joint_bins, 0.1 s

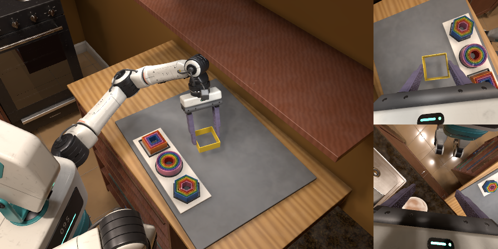R joints 159 9 -139 59 -21 109 -149, 418 -139 1173, 0 0 -100, 0 100 0, 128. L joints 115 74 -85 83 -70 104 -41, 456 421 990, 20 -31 -93, -85 -53 0, 76. Torso joints 211. Base. Camera 553 -322 1911, -14 64 -75, 98 21 0

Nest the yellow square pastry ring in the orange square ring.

128 128 128 128 128 128 128 255 130 141 133 147 130 131 140 146 128 128 128 128
